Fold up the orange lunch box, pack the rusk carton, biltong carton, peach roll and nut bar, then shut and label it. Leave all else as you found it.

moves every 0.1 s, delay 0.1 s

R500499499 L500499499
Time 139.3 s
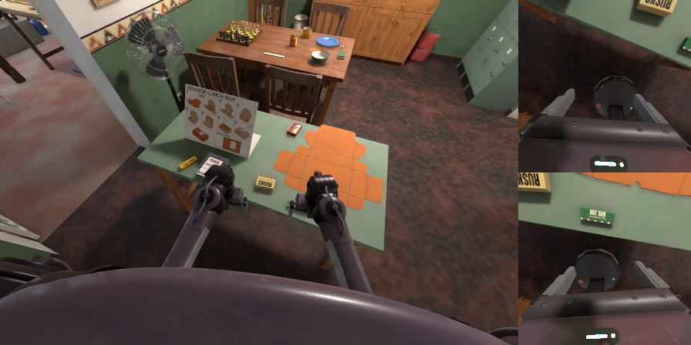C555 R544675319500600500599500486110e556625229 L471674326500600500599500487110e442625240

B502500499
B507499496
B513498492
B520497489
B526496485
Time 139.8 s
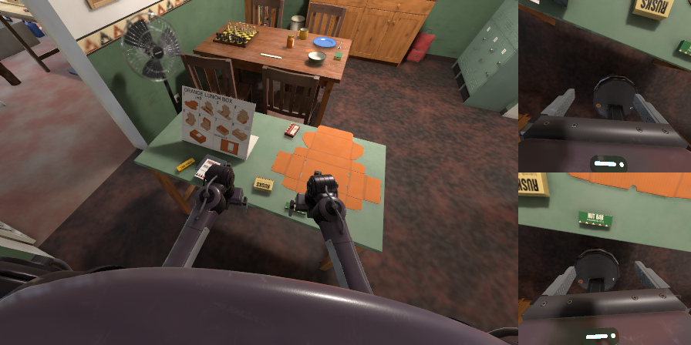C555 R544675320500600500599500486110e556625230 L471673327500600500599500487110e442625240

B532495482
B537494479
B541493476
B545493474
B548492472
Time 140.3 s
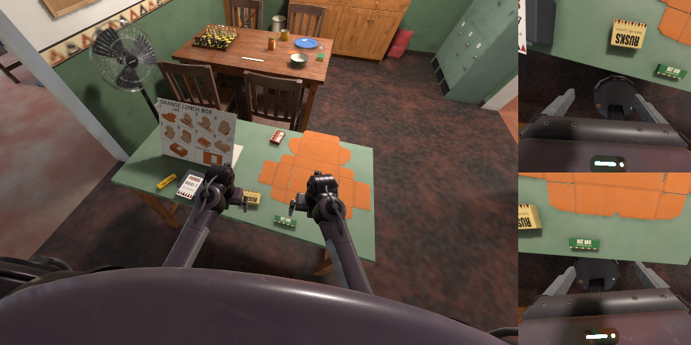C555 R544675319500600500599500486110e555625228 L471674326500600500599500487110e441625238

B551491471
B553491470
R501500499 B554491469
B553491469
B553491469
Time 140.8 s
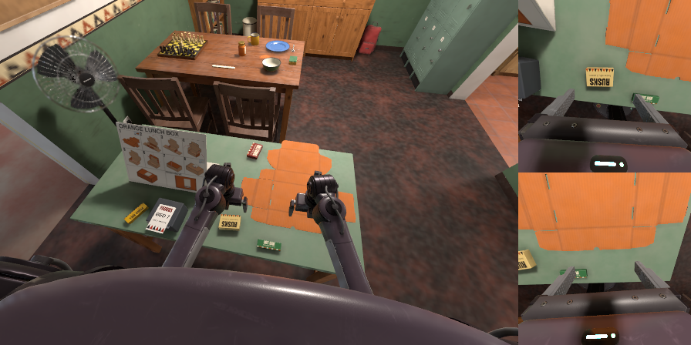C555 R544675319500600500599500486110e555625226 L471674326500600500599500487110e441625236

B552492470
B549492472
B546492474
B543493475
B538494478
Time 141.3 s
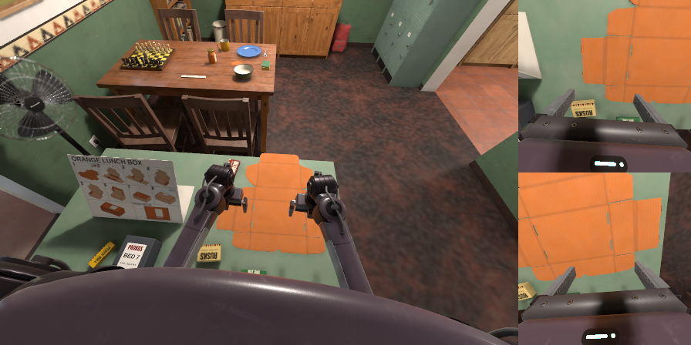C555 R544675318500600500599500486110e555625226 L471673325500600500599500487110e441625237

B533495481
B528496484
B522497487
B515498491
B509499495
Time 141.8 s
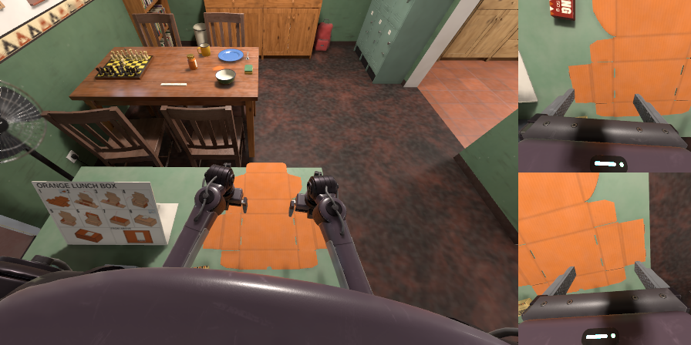C555 R543675318500600500599500486110e555625227 L471673325500600500599500487110e441625238

hold
hold
R505508489500499500460 L495508487500499500460
R511517481500498500460 L490518476500498500460
R515524474500497500460 L487525468500497500460
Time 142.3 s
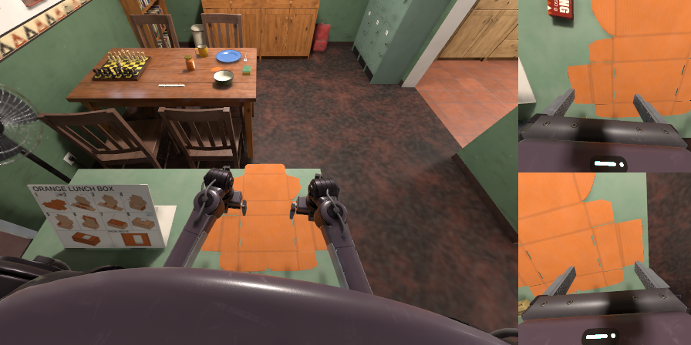C555 R545678315500600500599500487110e556625227 L470676322500600499599500488110e441625238

R516527470500496500500 L485528464500496500500
R518529467501496500500 L484530461500496500460
R518529467501496500460 L484530461501496500460
R518529467500496500460 L484530461501496500460
R517530468500496500460 L484531461500496500460
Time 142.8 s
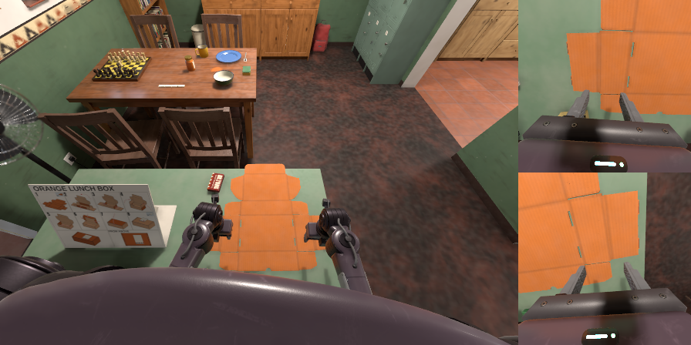C555 R555693299500600500600500495070e555623211 L461692302500600500600500495049e437621219

R516531471500496500460 L485532464500497500460
R513532475500497499460 L487532468500497500500
R507528485500499499460 L493530479
R502523494500500500460 L498526492
R500516499500500500473 L500518499
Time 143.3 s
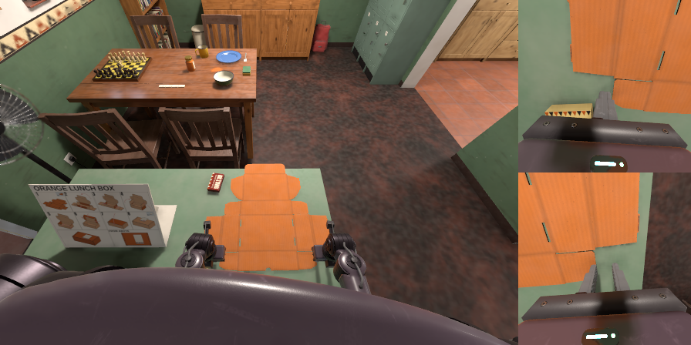C555 R561710288500600500600500500020e555621204 L455710287500600500600500500000e439616207

R499510500 L500511500
R500508500 L500507499
R500510499 L500509499
hold
hold
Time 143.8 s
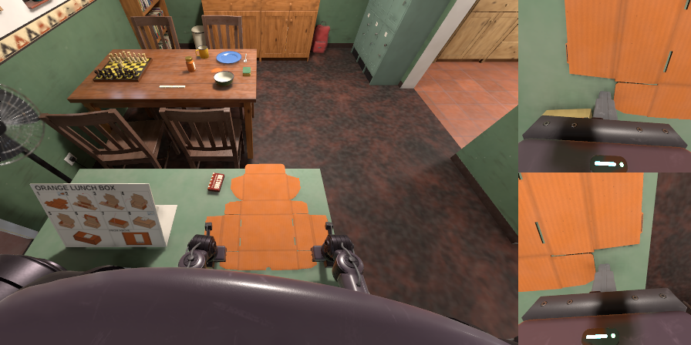C555 R561713289500600500600500500000e556622207 L455713289500600500600500500000e440617211

R495506498 L504505497
R490502497 L508501495
R489501497 L509500495
R492501498500499501500 L506498497
R494501498 L503490498
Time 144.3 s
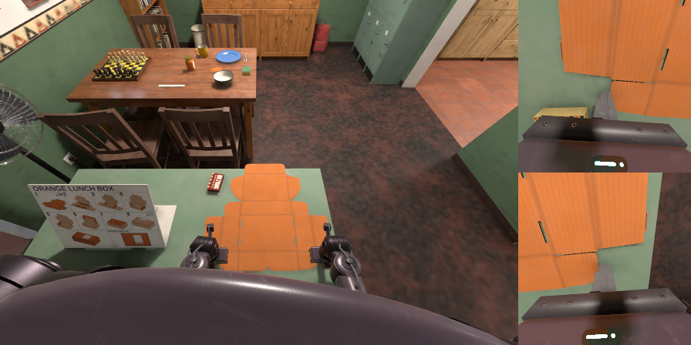C555 R559712287501600500600499500000e556621204 L457713286500600500600500500000e438616208

L502480499
L507475500
L512474500
L520473500
L528475500
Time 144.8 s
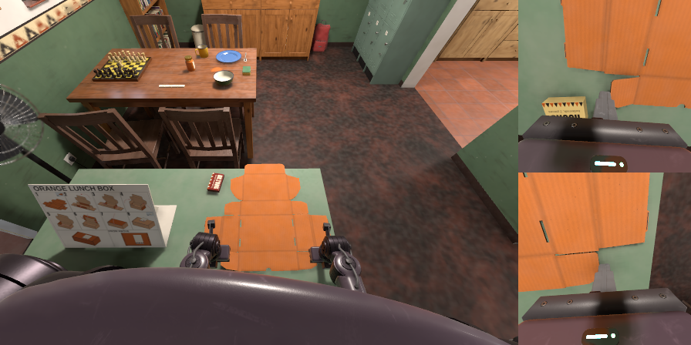C555 R559713287501600500600499500000e556621204 L461702286499600500600501500000e435615206

L538486500
L544499500
L541512499
L534520499
L525526499
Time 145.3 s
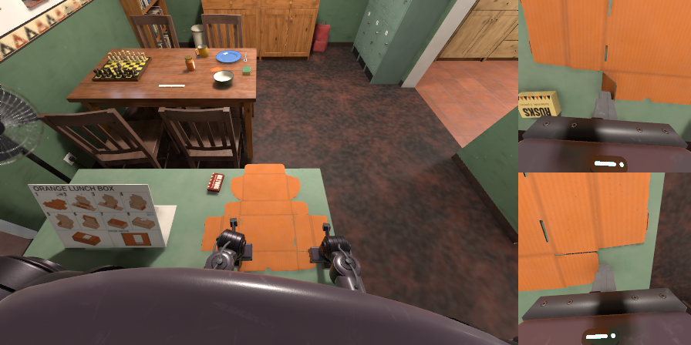C555 R559713287501600500600499500000e556621204 L481700286499600500600501500000e429619217

L516528499
L508523499
L503515499
L500509499
L499509499
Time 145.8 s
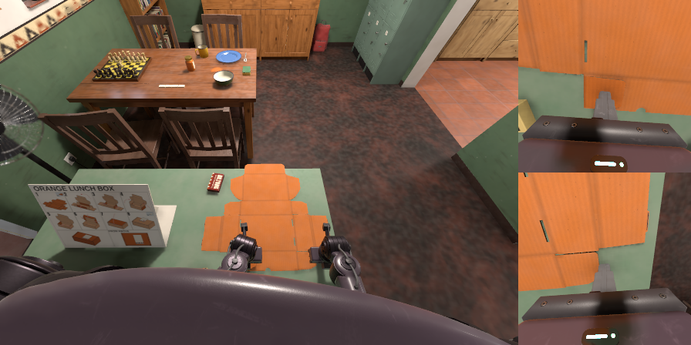C555 R559713287501600500600499500000e556621204 L488711286500600500600500500000e437622221

R494501499 L499510499
R492499499
R491491499
R490481499
R486476499
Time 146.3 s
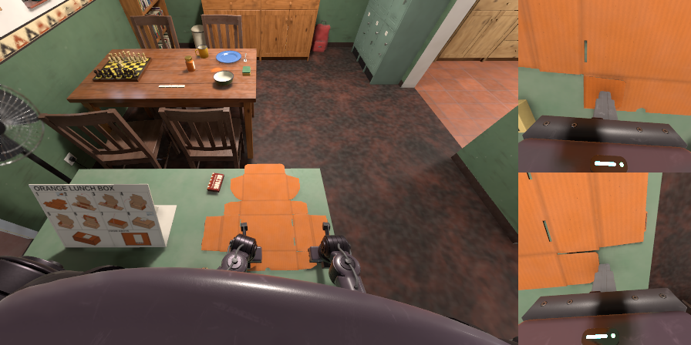C555 R558710287501600500600499500000e556621204 L487711287500600500600500500000e437622222

R482474499
R475474499
R469477499
R460488499
R455501499
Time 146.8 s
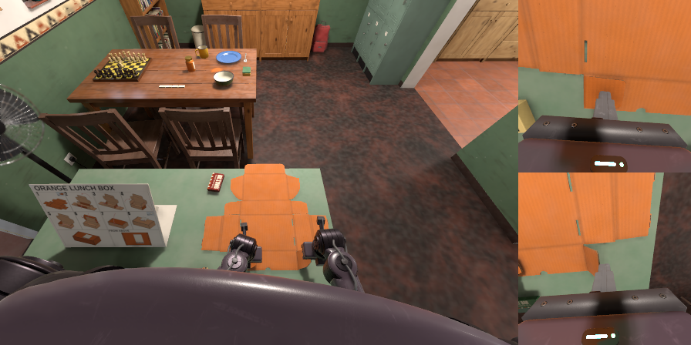C555 R548696288501600500600499500000e559620201 L488711287500600500600500500000e437622222

R457516499
R465521502
R474526501
R483528500
R491523499
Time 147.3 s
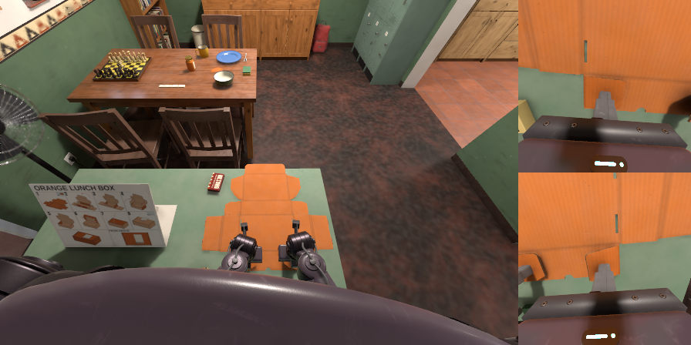C555 R529706287500600500600500500000e562622208 L488711287501600500600499500000e438622222

R498513500 L498508499
R507497500 L492498499
R517484501 L484486499
R523472501 L478472500
R522466501 L478464501
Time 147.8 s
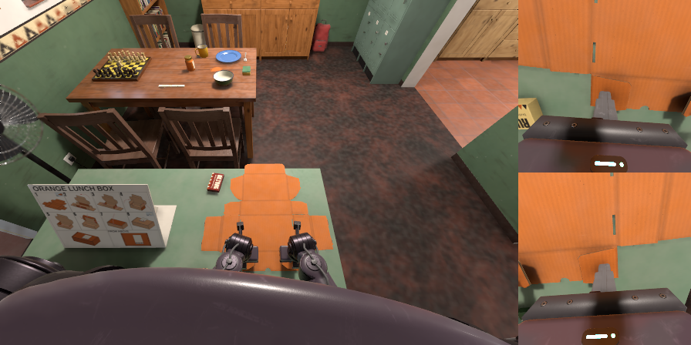C555 R532705286500600500600500500000e560622206 L483706286500600500600500500000e435621218

R520461506 L480459505
R518460515 L482459513
R518477530 L481476528
R520496543 L479494543
R521505548 L478505548
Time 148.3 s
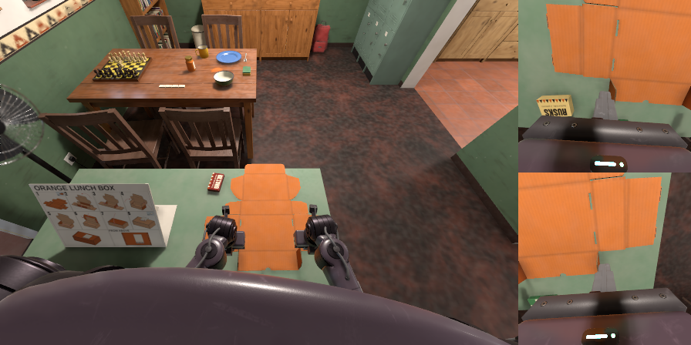C555 R543689297500600500600500501000e560622207 L473690296500600500600500500000e430619218

R521507548 L478507548
R520508546 L478508546
R520508545 L478508545
R519510544 L480510545
R517514543 L482514544
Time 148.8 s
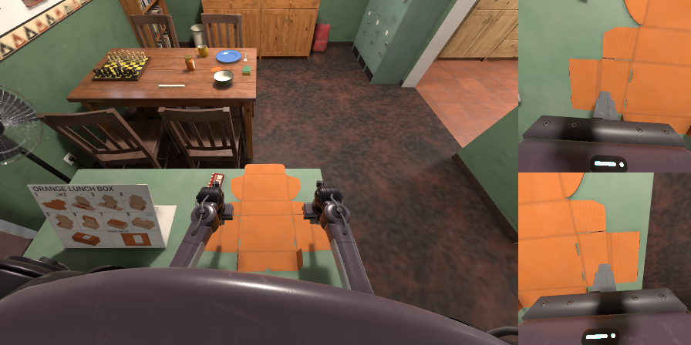C555 R555694323500600499600500501000e555625231 L460694322500600499600500500000e443624232

R513522538 L486522538
R509527532 L490527532
R505524523 L494524523
R503518515 L497518515
R502509506 L499509506
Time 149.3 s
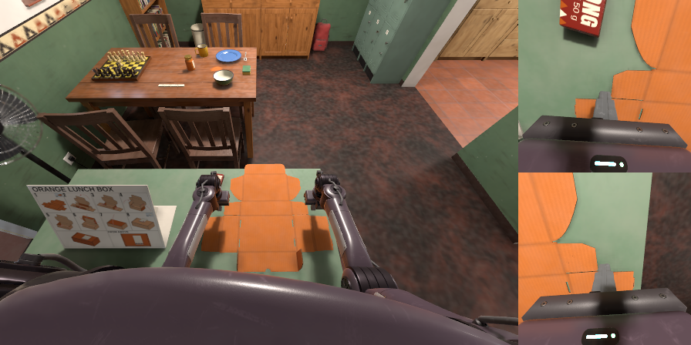C555 R560707340500600499600500501000e557620254 L455707339500600499600500500000e447624252

L499502501
R500499498
hold
R500501499 L500501499
R499507499 L500507500
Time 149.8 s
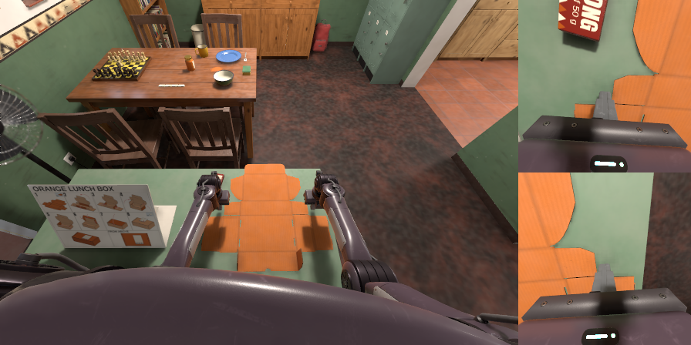C555 R560708342500600500600500501000e557619258 L454708341500600500600500500000e447624255

R498512499 L500512500
R498510499 L501510499
R497505499 L503506499
R495502498 L505502498
R493501498 L506500498
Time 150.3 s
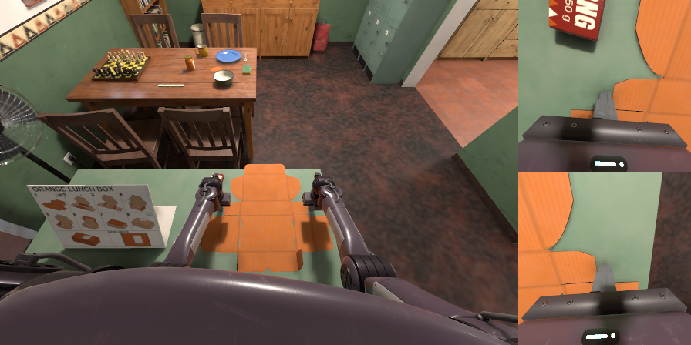C555 R559713342500600500600500500000e557618260 L455713341500600500600500500000e448624257

R494501498 L505500499
R495499498 L503500500
R496491499
R495481499
R491475499
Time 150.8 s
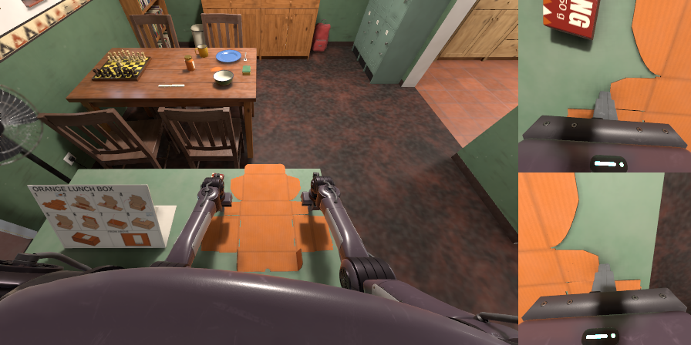C555 R558710342501600500600499500000e556618259 L456713341500600500600500500000e448624257

R486474499501500501500
R478474500505500501500
R470476499509500500500
R461486498511499501500
R455500498511499501500
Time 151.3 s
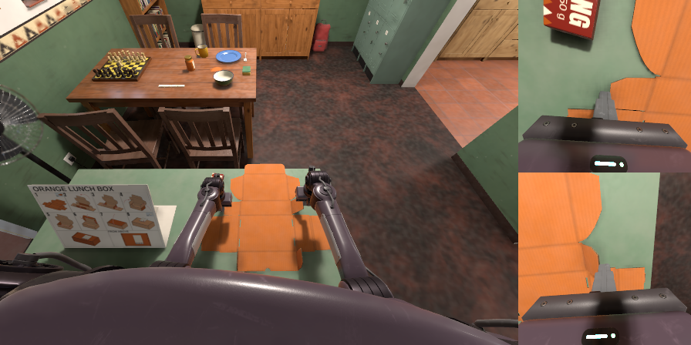C555 R548696342501600510600499500000e554622250 L456713342500600500600500500000e448624258

R458513499511500501500
R465520500512500501500
R475527499512500501500
R484528498511500500500
R492523498
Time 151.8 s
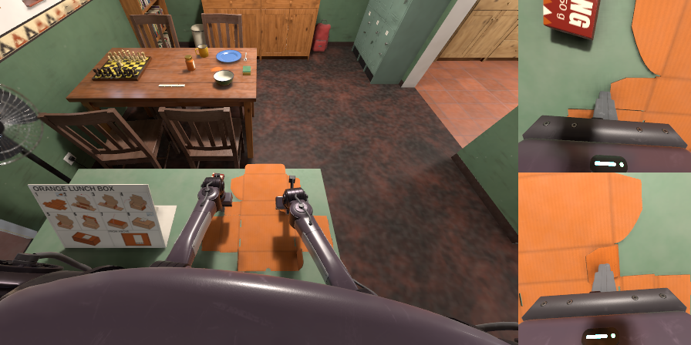C555 R529706342500595531600500500000e551624243 L457713341500600500600500500000e449624258

R497516498502500501500
R500511499
R500513498 L502500499500500500500
R500514498 L505501500
L507499500
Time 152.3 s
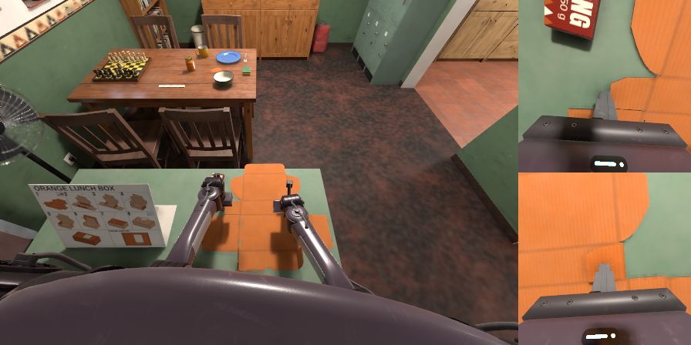C555 R528710343500594535600500500000e550624244 L457713343500600501600500500000e449624260

L507490500
L508481499
L512477499
L517476499500500499500
L524475500504500499500
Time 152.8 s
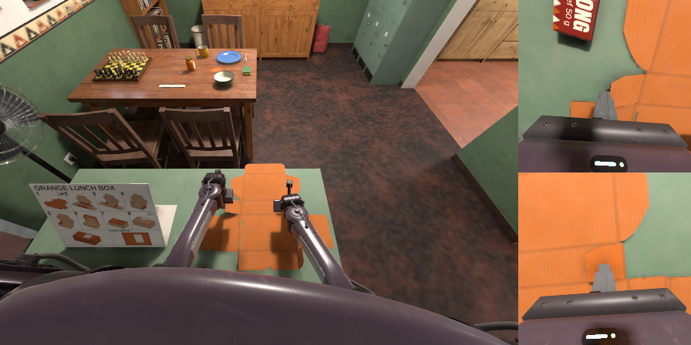C555 R528710343500594535600500500000e550624245 L459704343499600501600501501000e448624258

L531477500509501499500
L539488500511501499500
L544501500511501499500
L542514501511500499500
L535521501511500499500
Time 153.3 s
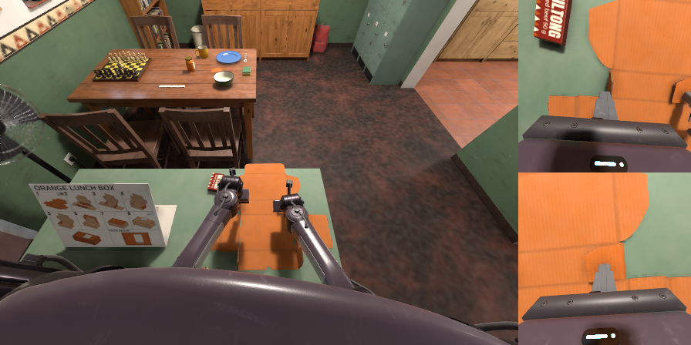C555 R527710344500594535600500500000e549624245 L477698343499598519600501500000e448625251

L525527501511500500500
L516529501510500500500
L508523501506500499500
R502512498 L502514501
R508502498498500499500 L492497501499501500500
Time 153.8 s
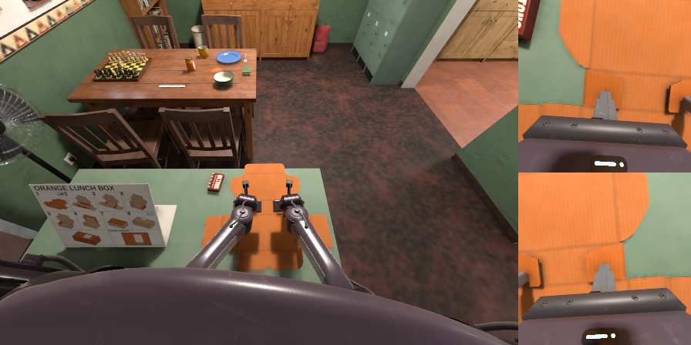C555 R527710344499594535600501500000e549624245 L488710343500594534600500501000e451625250

R516489498496500499500 L482485501497501500500
R524474499495500500500 L476472501496500500500
R523461498495500500500 L476463497495500500500
R523456494494500500500 L476458492494500500500
R524457490493500500500 L475459489493500500500
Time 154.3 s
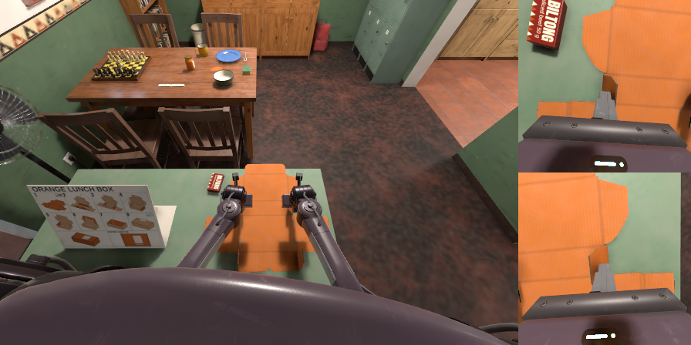C555 R537697341500596527600500500000e553624239 L477697341500596527600500500000e446625244

R533473484493500500500 L466474483493500501500
R543493477493500500500 L457494476493500501500
R546506472493500499500 L454508471493500500500
R545513470493500499500 L456514470493499500500
R544519470493500500500 L458518470493499500500
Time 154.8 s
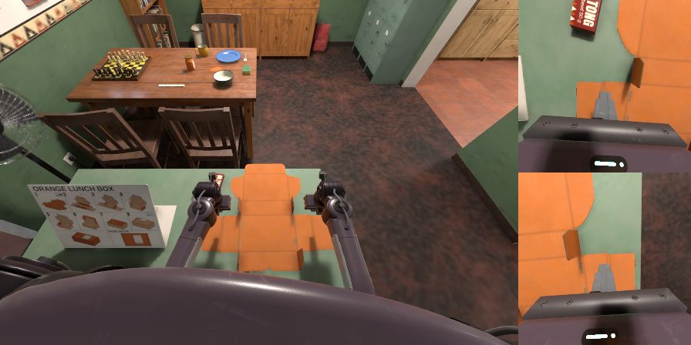C555 R558690330500599514600500501000e555625233 L456690329500599514600500500000e443625234

R542522470493500500500 L460521470493500500500
R539524471494500500500 L462525471494500501500
R534525475494500500500 L465525475494500501500
R523525482495500500500 L477525482495500500500
R511523491497500499500 L490523490497500500500
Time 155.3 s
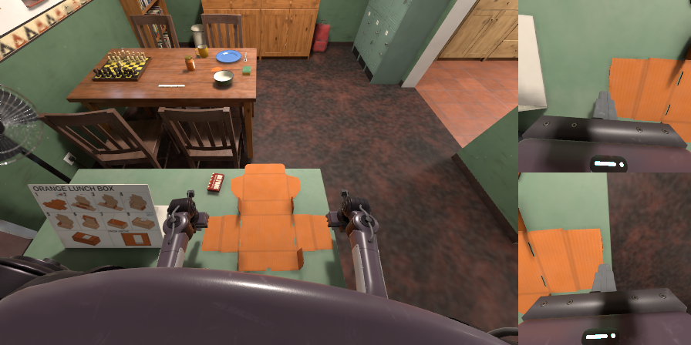C555 R579703316499600502600501501000e557625229 L436703315500600502600500500000e446624227

R504514496 L496514496
hold
L499499499500500500500
hold
hold
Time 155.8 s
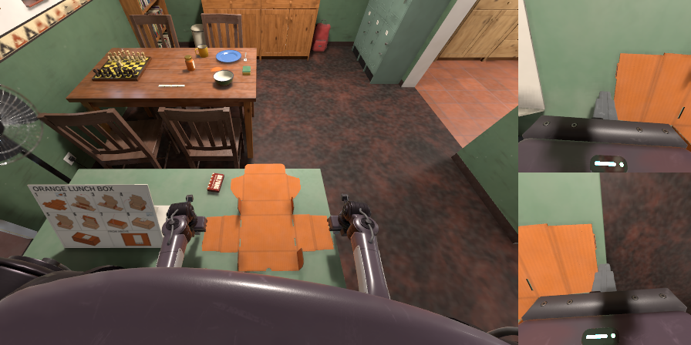C555 R580708314500600500600500501000e559625230 L434708313500600500600500500000e446624228

hold
L501500500
hold
hold
hold
R501507500 L501507499
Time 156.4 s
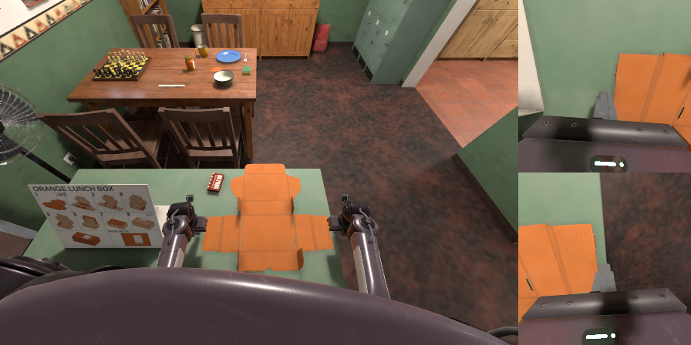C555 R580708314500600500600500501000e559625230 L434708313500600500600500500000e446624228

R501513500 L502513499
R500511501 L503511500
R498506501500500500500 L503506500
R496502499 L504502499
R493500498 L506500499
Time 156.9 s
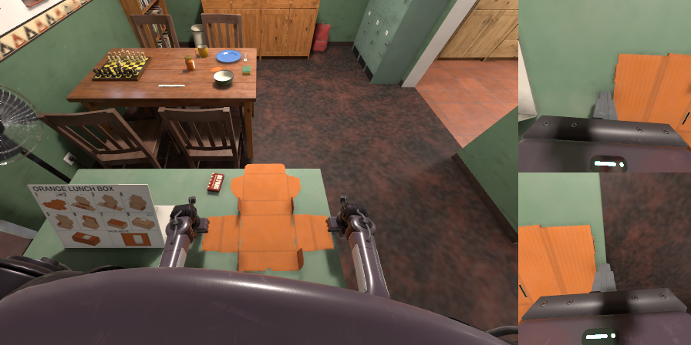C555 R580713314500600500600500501000e560625232 L436713314500600500600500500000e446624230

L505500499
R496499499 L502498499
R497491500 L501490499
R497481500 L503481499
R494478499 L507479499
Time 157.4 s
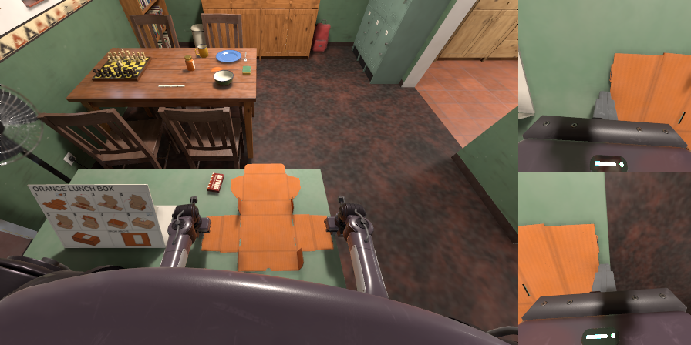C555 R579711314501600500600499501000e559625231 L437711314500600500600500500000e446624229

R489479498 L511479499
R482478499 L517477499
R476477499 L523477499
R475482499 L524483500500500499500
R481492499 L518491500
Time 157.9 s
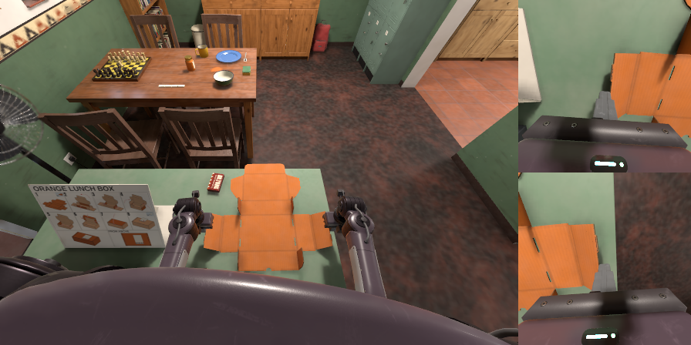C555 R573699315501600500600499500000e557625227 L443699314499600500600501501000e444623226

R503506499 L496506499
R525520500 L475520499
R528532500 L472531499
R520535499 L480534500
R507523498 L494524499
